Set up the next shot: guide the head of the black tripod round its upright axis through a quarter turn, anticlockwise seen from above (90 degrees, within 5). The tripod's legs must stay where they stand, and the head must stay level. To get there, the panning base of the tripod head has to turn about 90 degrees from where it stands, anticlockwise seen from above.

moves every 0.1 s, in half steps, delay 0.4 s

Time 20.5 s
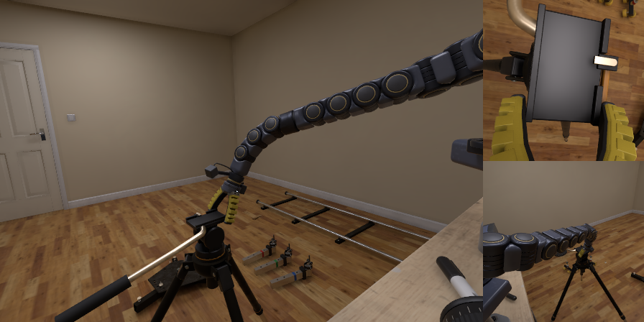C511 R483569408456588482439485578060e546507398

hold
R500500500500500500528
R498502502500502500500
R497502504498504498500e492496501
Re492494501
hold
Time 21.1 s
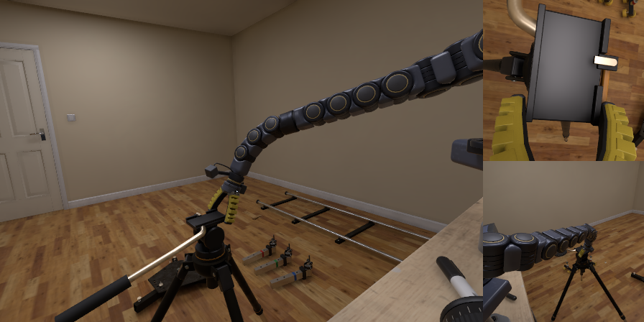C511 R483569408456588483439485578060e546506398

R500500498
R502496500e497484504
R506488503e499470506
R509478505e501460506
R515460508e507444509
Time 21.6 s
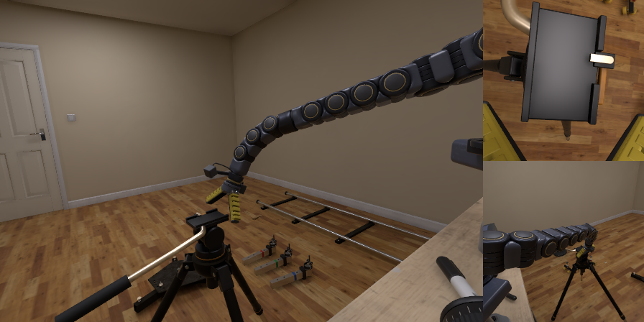C511 R482569408456588483441486579088e545506398

R521448509e513438508
R517438510
R515436506
R510436503
R505442505
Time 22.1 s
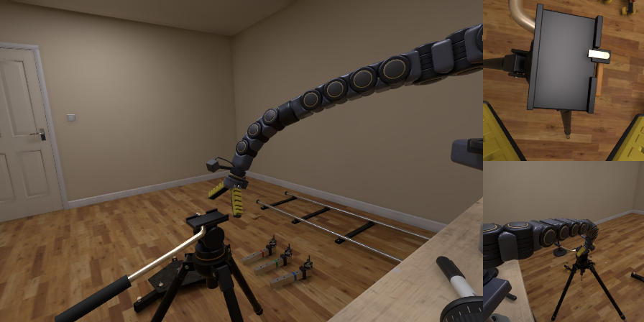C511 R484564409456588483440486579088e545497399

R504458501
R502474502
R500486500
R500496500
hold
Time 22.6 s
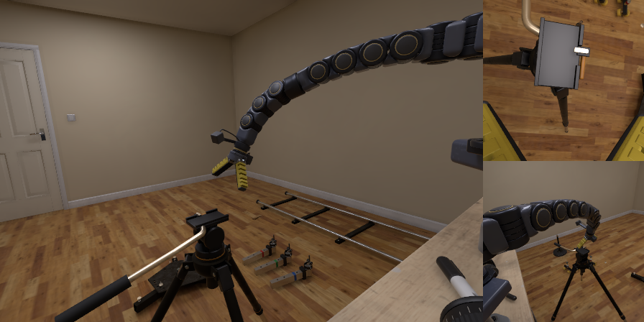C511 R488546410456588483440486579088e549480400

hold
hold
hold
hold
hold
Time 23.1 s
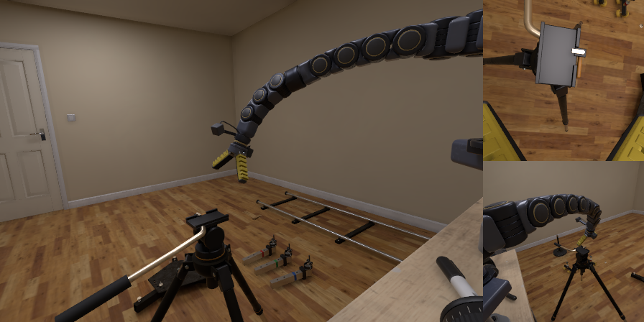C511 R488544410456588482440486579088e550479400

hold
hold
hold
hold
hold
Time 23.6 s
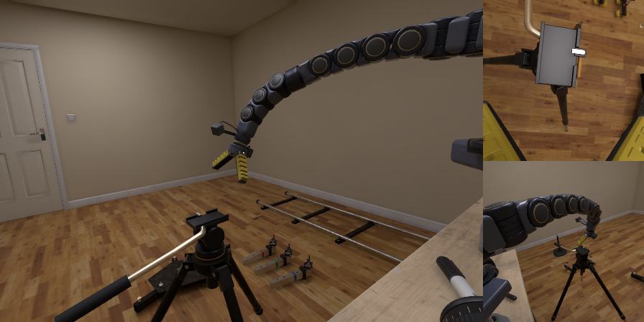C511 R488544410456588482440486579088e550479400

done
